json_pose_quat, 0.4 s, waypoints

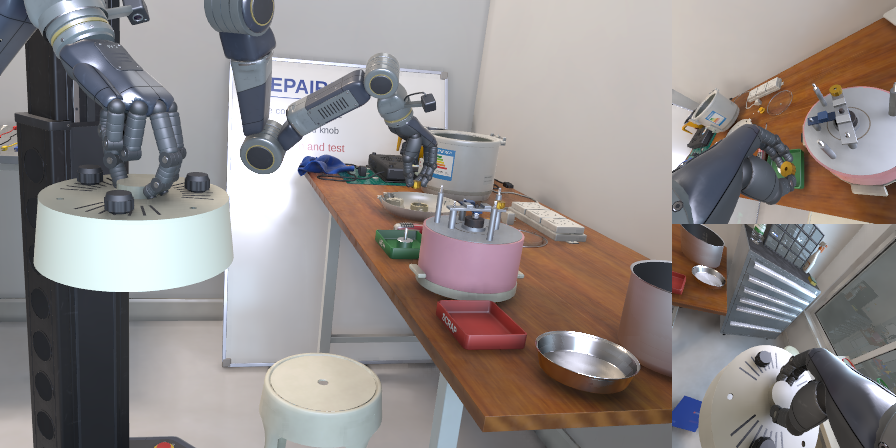R 407 -267 307, 0 0 -100, 99 15 0, 32, tips 14 23 124, 24 69 125, 6 71 125, -10 43 56, -22 42 51. L 343 480 199, 0 0 -100, -26 -97 0, 15, tips 15 -32 124, 24 -62 125, 6 -62 126, -10 -43 56, -22 -42 51. Base. Camera 927 -674 460, -53 80 -28, 81 58 9
{"right": {"position": [0.407, -0.267, 0.307], "rotation": [0.000, -0.654, -0.757, 0.001], "gripper": 0.032, "thumb": [0.014, 0.023, 0.124], "index": [0.024, 0.069, 0.125], "middle": [0.006, 0.071, 0.125], "ring": [-0.010, 0.043, 0.056], "little": [-0.022, 0.042, 0.051]}, "left": {"position": [0.343, 0.480, 0.199], "rotation": [0.001, 0.991, -0.132, 0.001], "gripper": 0.015, "thumb": [0.015, -0.032, 0.124], "index": [0.024, -0.062, 0.125], "middle": [0.006, -0.062, 0.126], "ring": [-0.010, -0.043, 0.056], "little": [-0.022, -0.042, 0.051]}, "base": [0.000, 0.000, 0.000]}

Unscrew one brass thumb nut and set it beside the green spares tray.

{"right": {"position": [0.408, -0.267, 0.307], "gripper": 0.017, "thumb": [0.018, 0.051, 0.116], "index": [0.022, 0.056, 0.121], "middle": [0.006, 0.058, 0.120], "little": [-0.021, 0.041, 0.052]}, "left": {"position": [0.328, 0.483, 0.107], "rotation": [0.000, 0.991, -0.133, -0.001], "gripper": 0.000, "thumb": [0.016, -0.046, 0.120], "index": [0.023, -0.057, 0.123], "middle": [0.006, -0.054, 0.122], "ring": [-0.010, -0.042, 0.057], "little": [-0.021, -0.041, 0.051]}, "base": [0.000, 0.000, -0.001]}
